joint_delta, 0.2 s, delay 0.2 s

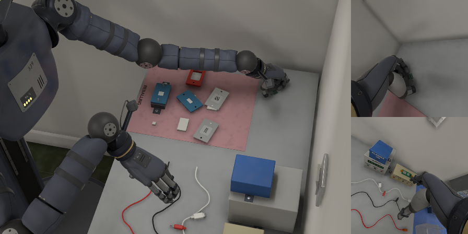R joints 77 33 -68 116 -130 99 -108, 524 -87 280, 0 0 -100, 100 0 0, 96, tips 15 -12 123, 21 106 124, 4 106 125, -13 107 122, -28 104 102. L joints 39 24 5 44 -7 -54 44, 651 550 -6, 9 -2 -100, -56 -83 -3, 10, tips 17 -29 106, 18 -65 108, 6 -43 74, -10 -40 67, -22 -39 60. Torso joints 738. Base. Camera 950 -743 1539, -29 54 -79, 91 42 -4

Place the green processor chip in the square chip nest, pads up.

R500499500499500500500500 L502500500494499504501493t500495500i500504499m500499499r500499499l500500500 B500500500
